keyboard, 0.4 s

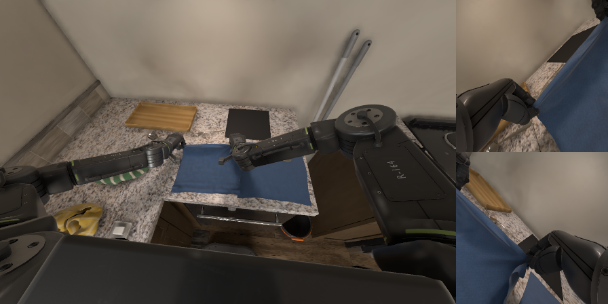R 22 542 419, -5 94 34, -14 -35 93, 0, tips 15 46 99, 19 51 107, 3 40 102, -10 40 103, -24 42 92. L -211 566 438, 9 94 33, -23 34 -91, 0, tips 14 -38 103, 19 -46 107, 5 -41 104, -11 -38 103, -23 -39 92. Base. Head 6 54. Camera 1541, 0 81 58, 100 0 0

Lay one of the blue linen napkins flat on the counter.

R> a1 f4 w6 L> a1 f3 w4
